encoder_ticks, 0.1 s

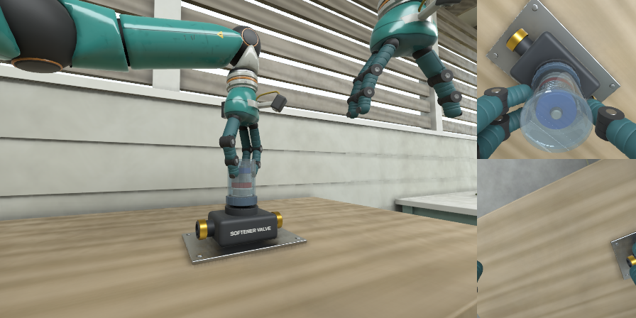R joints 143 85 -87 103 118 -103 -40, 458 -268 1074, 0 0 -100, 0 100 0, 126, tips 0 -75 146, 12 74 147, -12 74 147. L joints 124 32 -66 72 -84 103 -140, 540 -24 980, -1 1 -100, -88 47 1, 44, tips 0 32 145, 12 -29 146, -12 -30 146. Torso joints 380. Base. Camera 183 -4 981, 100 -4 5, -4 -100 0
3670,3018,1059,3221,3391,880,1596,126,0,-75,146,12,74,147,-12,74,147,3458,2414,1296,2863,1094,3224,455,44,0,32,145,12,-29,146,-12,-30,146,380,0,0,2048

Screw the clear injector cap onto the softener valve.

3670,3017,1059,3221,3391,880,1596,126,0,-75,146,12,74,147,-12,74,147,3452,2415,1305,2868,1087,3227,211,30,0,21,142,12,-22,145,-12,-22,144,380,0,0,2048
